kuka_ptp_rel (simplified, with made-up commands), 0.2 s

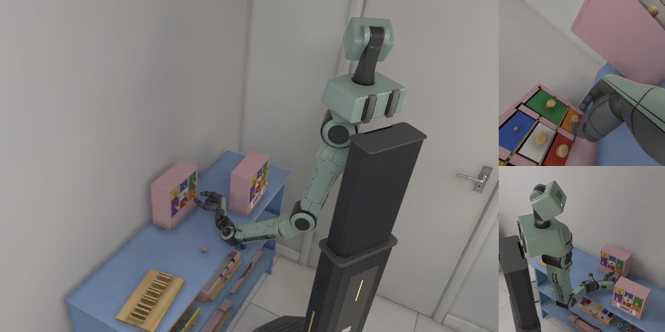R joints -45 3 59 -112 -55 -144, 580 257 89, 84 54 0, 54 -84 -1, 18, tips 20 30 148, 20 82 150, 8 52 89, -13 49 79. Torso joints 756. Base. Camera -850 931 1375, 69 -44 -57, -49 -87 8

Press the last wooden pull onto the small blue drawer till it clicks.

PTP_REL {A1 -1.19, A2 -0.33, A3 0.98, A4 4.80, A5 -3.02, A6 1.56}
GRIP(18.2)
